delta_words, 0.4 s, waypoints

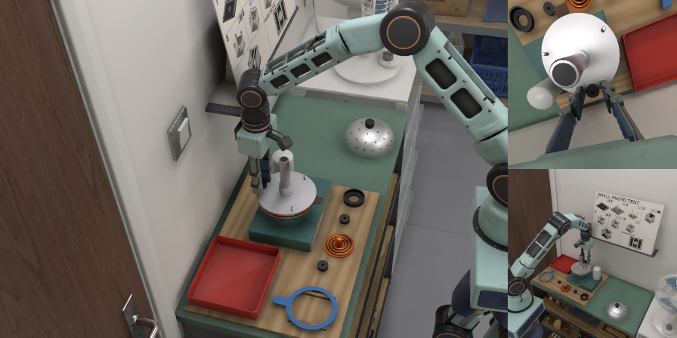R -79 1186 1167, -1 100 0, -41 0 -91, 36. Base. Camera 2188, -6 70 71, 100 8 0

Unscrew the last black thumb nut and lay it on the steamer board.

R down 1 tipnear 1 cw 50 tipleft 1
